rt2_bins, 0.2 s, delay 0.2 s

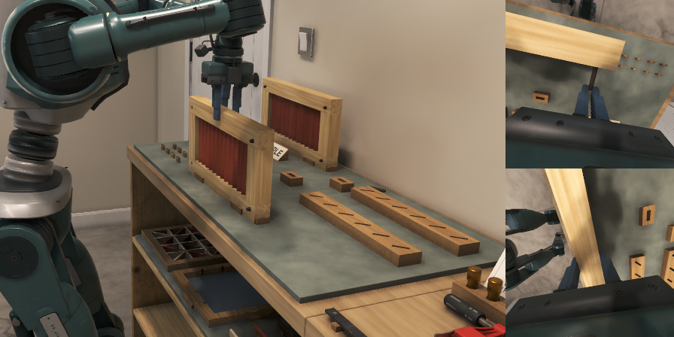R 390 90 204, 0 -1 -100, 98 22 0, 35. L 415 283 193, -10 -2 -99, -20 98 0, 7. Base. Camera 131 -1316 484, 22 94 -27, 98 -22 4

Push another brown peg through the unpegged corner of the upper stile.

0 128 128 128 128 128 128 255 122 126 128 128 125 128 255 128 128 128
